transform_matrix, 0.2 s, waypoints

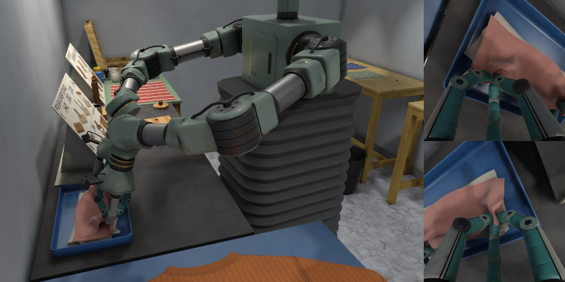R 604 -21 50, 32 -2 -95, -86 -42 -29, 4, tips 0 -8 147, 10 6 146, -8 5 147. L 620 144 48, 32 -6 -95, 77 -57 29, 3, tips 0 1 146, 11 -8 147, -12 -8 144. Base. Camera 653 943 607, -34 -84 -42, -92 38 -1
right matrix: 0.389 -0.863 0.323 0.604 -0.909 -0.416 -0.015 -0.021 0.147 -0.288 -0.946 0.050; gripper: 0.004; thumb: 0.000 -0.008 0.147; index: 0.010 0.006 0.146; middle: -0.008 0.005 0.147
left matrix: 0.558 0.767 0.317 0.620 0.818 -0.573 -0.056 0.144 0.139 0.290 -0.947 0.048; gripper: 0.003; thumb: 0.000 0.001 0.146; index: 0.011 -0.008 0.147; middle: -0.012 -0.008 0.144
base: 0.000 0.000 0.000

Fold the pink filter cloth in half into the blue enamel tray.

right matrix: 0.388 -0.865 0.318 0.602 -0.910 -0.414 -0.015 -0.021 0.145 -0.283 -0.948 0.047; gripper: 0.000; thumb: 0.000 0.005 0.140; index: -0.006 -0.003 0.137; middle: 0.010 -0.006 0.136
left matrix: 0.559 0.768 0.313 0.618 0.818 -0.573 -0.056 0.145 0.136 0.287 -0.948 0.046; gripper: 0.000; thumb: 0.000 -0.011 0.139; index: -0.006 0.003 0.136; middle: -0.003 -0.002 0.139
